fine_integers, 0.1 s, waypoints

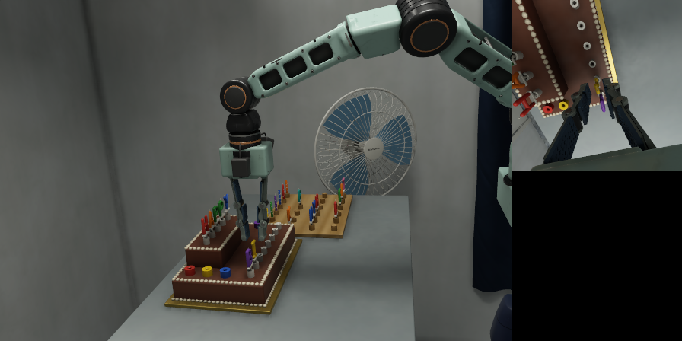R 608 192 143, 0 0 -100, -100 0 0, 24. Base. Camera 302 1108 539, 29 -92 -27, -96 -28 -8
60848,19248,14255,-22229,22155,58,2400,0,0,0

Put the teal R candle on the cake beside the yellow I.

60701,13396,17708,-22336,22088,1,2400,1,49,3
